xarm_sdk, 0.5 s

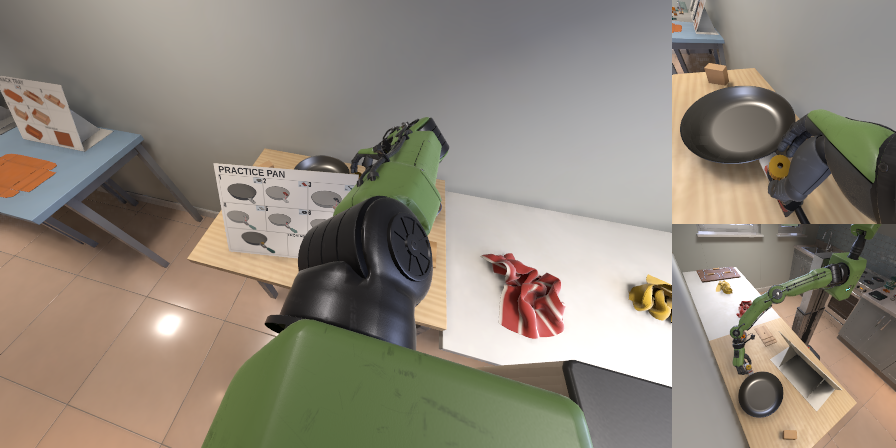R 162 -738 74, 23 32 -92, 68 -73 -9, 43, tips 15 17 124, 24 76 125, 6 76 125, -10 40 64. Base. Head -74 56. Camera 69 -69 700, 15 -54 -83, -96 -27 0
arm.set_servo_cartesian([162.0, -738.0, 74.3, -174.7, -22.5, 40.7])
arm.set_gripper_position(384)
arm.move_thumb(15.1, 17.3, 124.4)
arm.move_index(23.8, 75.6, 125.4)
arm.move_middle(6.1, 75.6, 125.1)
arm.move_ring(-9.7, 39.7, 64.4)
base.move(0.0, 0.0, 0.0)
head.move(-74.5, 55.6)

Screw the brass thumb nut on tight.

arm.set_servo_cartesian([162.3, -733.4, 74.6, -175.1, 1.0, 83.9])
arm.move_thumb(15.6, 17.5, 124.4)
arm.move_index(23.8, 75.9, 125.4)
arm.move_middle(6.1, 75.3, 125.1)
arm.move_ring(-9.8, 39.9, 65.7)
